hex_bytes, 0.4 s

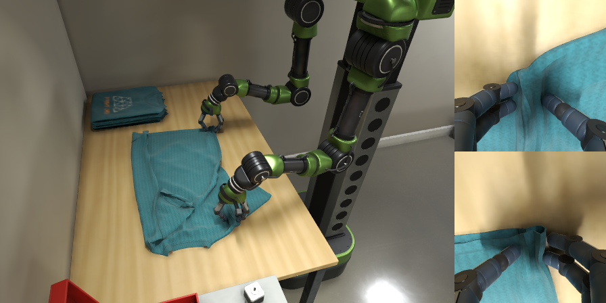R -68 879 1221, -3 100 -1, 100 3 7, 27, tips 0 -20 146, 12 28 146, -12 21 146. L 23 878 703, -1 100 0, -99 -1 -16, 29, tips 0 23 146, 12 -23 146, -12 -23 146. Base. Camera 1716, 1 64 77, 100 -1 0

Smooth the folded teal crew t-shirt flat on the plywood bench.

800800800800800800E388008517FB8008027FF8007C2800800800800800800800DF58007C47FF8008357FF80083B7FE800800800
